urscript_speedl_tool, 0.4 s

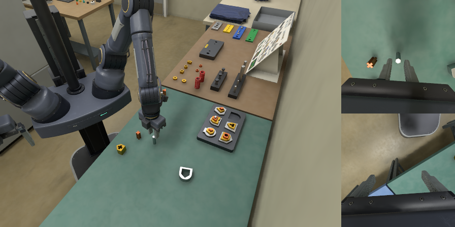R -511 567 379, 0 100 0, 83 0 55, 110. L -79 733 577, 0 100 0, 76 0 -65, 28. Base. Camera 807, 0 72 69, 100 1 0

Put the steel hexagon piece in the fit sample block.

speedl(in_tool([0.000, 0.000, 0.000, 0.00, 0.00, 0.00]), a=5) # right
rq_move(0) # right
speedl(in_tool([0.000, 0.000, 0.039, 0.00, 0.00, -0.02]), a=5) # left
rq_move(255) # left
set_base([0.000, 0.000, 0.000])
